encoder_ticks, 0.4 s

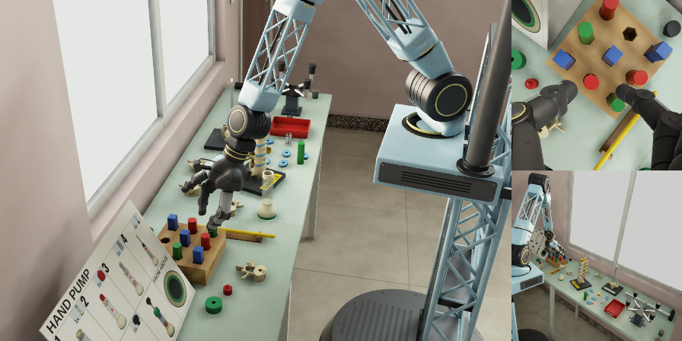R joints -34 34 5 123 68 -3 16, 567 395 953, 31 24 -92, 67 -74 3, 46, tips 0 -36 176, 30 116 164, 0 34 178, -30 116 164. Torso joints 588. Camera 52 1510 1815, 28 -81 -51, -94 -33 2
1660,2438,2102,3452,2823,2016,2231,46,0,-36,176,30,116,164,0,34,178,-30,116,164,588

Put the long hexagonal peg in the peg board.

1496,2395,1905,3470,2850,2103,2278,50,0,-38,176,30,124,157,0,35,178,-30,124,158,588
